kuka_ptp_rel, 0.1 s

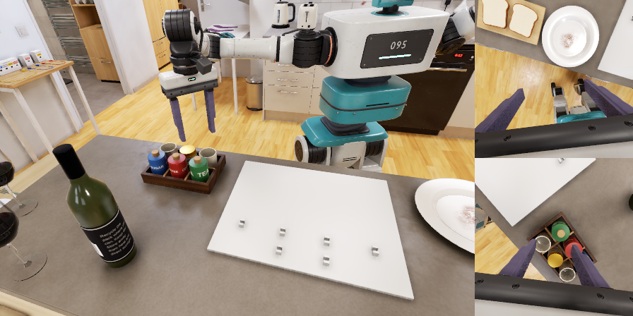R joints 88 107 -65 98 -86 112 -28, 254 -603 1087, 1 0 -100, 34 -94 1, 74. L joints 142 26 -113 86 -45 97 -127, 421 131 1235, 0 0 -100, 0 -100 0, 128. Torso joints 395. Base. Camera 866 -566 1445, -79 9 -60, 14 99 -5

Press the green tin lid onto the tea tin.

R: PTP_REL {A1 -1.18, A2 1.09, A3 1.28, A4 0.88, A5 0.98, A6 0.13, A7 0.18}
R: GRIP(105.1)
L: PTP_REL {A1 -0.09, A2 -0.04, A3 -0.04, A4 0.04, A5 -0.05, A6 -0.11, A7 0.02}
SET_torso({t1 0.8})
